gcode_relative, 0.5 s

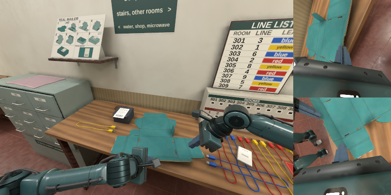R 432 -195 949, 22 40 -89, 94 -34 8, 0. L 413 -16 871, 58 -45 -68, -75 6 -66, 3. Base. Head 0 27. Camera 121 0 1335, 89 0 -45, 0 -100 0

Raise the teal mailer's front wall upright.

T1 G91 G1 X-9.8 Y0.8 Z1.7 A-3.2 B-2.5 C15.1 S0.0
T2 G91 G1 X19.9 Y10.1 Z11.1 A1.3 B21.1 C0.2 S0.4
